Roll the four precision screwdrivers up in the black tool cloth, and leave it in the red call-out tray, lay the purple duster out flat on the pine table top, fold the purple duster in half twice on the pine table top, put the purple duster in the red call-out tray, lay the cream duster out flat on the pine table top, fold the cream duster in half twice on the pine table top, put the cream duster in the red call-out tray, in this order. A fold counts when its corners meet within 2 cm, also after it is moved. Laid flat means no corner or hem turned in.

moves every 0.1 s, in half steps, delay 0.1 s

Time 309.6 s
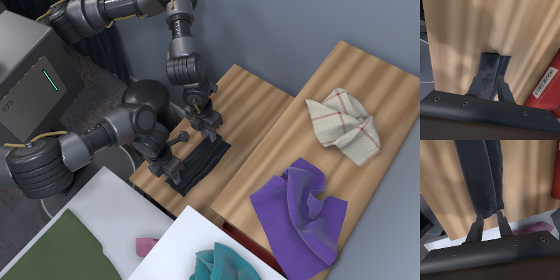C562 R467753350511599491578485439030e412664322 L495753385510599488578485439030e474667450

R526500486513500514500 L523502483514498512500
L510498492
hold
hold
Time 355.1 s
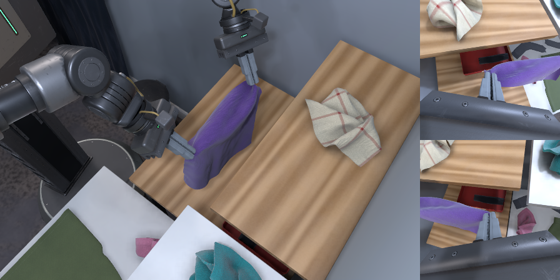C562 R488675331561577482471500404002e404604303 L525675378529577443411500455002e473606470

R526530478500502500500 L531530483
R526528478500504500500 L532528481
R526528478 L529528483
R518518486 L519518488
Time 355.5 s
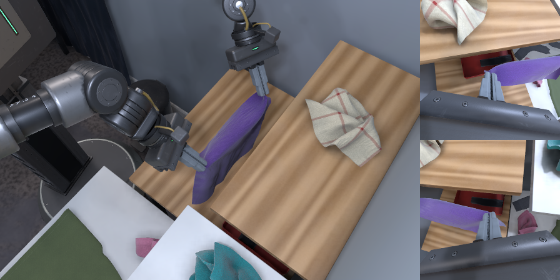C562 R494682327561577481470500405002e407610304 L532681375529577443411500455002e475611464

hold
hold
hold
hold
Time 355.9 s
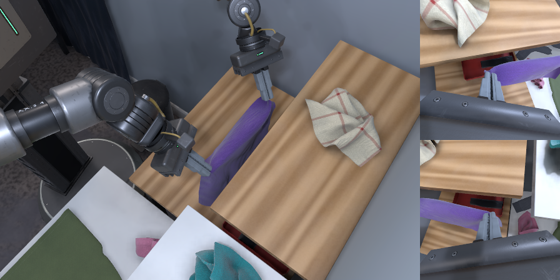C562 R495682326561577481469500405002e407611303 L532682374529577443411500455002e476612463

hold
hold
L502502499
R500498500
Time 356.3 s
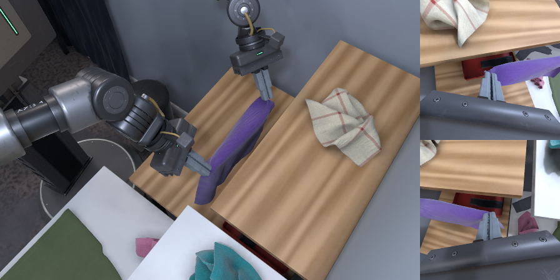C562 R495683326561577481469500405002e407611303 L533683374529577443411500455002e476612463

hold
hold
hold
hold
